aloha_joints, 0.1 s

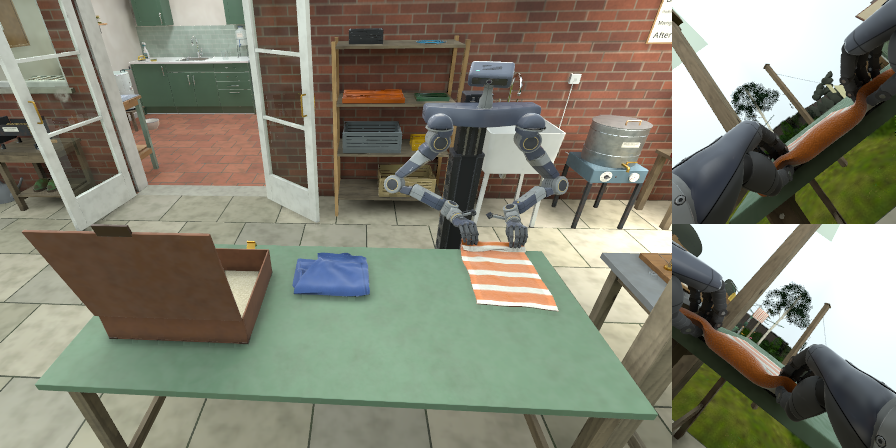R joints 86 36 -145 104 -79 -48 107, 451 -82 822, 74 15 -65, 64 15 76, 2, tips 16 43 120, 21 60 124, 4 60 123, -13 59 122, -28 61 109. L joints 84 36 -143 101 -84 -46 112, 461 83 817, 76 -17 -63, -61 16 -78, 5, tips 16 -39 122, 21 -59 125, 4 -60 124, -12 -57 121, -28 -58 109. Torso joints 549. Base. Camera 1811 -606 1744, -85 -5 -52, -5 100 -2
[1.468, 0.627, -2.497, 1.759, -1.458, -0.807, 1.957, 0.05, 0.016, -0.039, 0.122, 0.021, -0.059, 0.125, 0.004, -0.060, 0.124, -0.012, -0.057, 0.121, -0.028, -0.058, 0.109, 1.499, 0.628, -2.538, 1.815, -1.384, -0.838, 1.870, 0.02, 0.016, 0.043, 0.120, 0.021, 0.060, 0.124, 0.004, 0.060, 0.123, -0.013, 0.059, 0.122, -0.028, 0.061, 0.109, 0.549, 0.000, 0.000, 0.000]

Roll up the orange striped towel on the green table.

[1.469, 0.627, -2.497, 1.759, -1.457, -0.806, 1.956, 0.00, 0.017, -0.052, 0.117, 0.021, -0.049, 0.121, 0.004, -0.057, 0.123, -0.012, -0.055, 0.121, -0.028, -0.057, 0.109, 1.499, 0.628, -2.537, 1.816, -1.381, -0.837, 1.868, 0.00, 0.017, 0.057, 0.115, 0.020, 0.046, 0.120, 0.004, 0.057, 0.122, -0.013, 0.058, 0.122, -0.028, 0.059, 0.109, 0.549, 0.000, 0.000, 0.000]
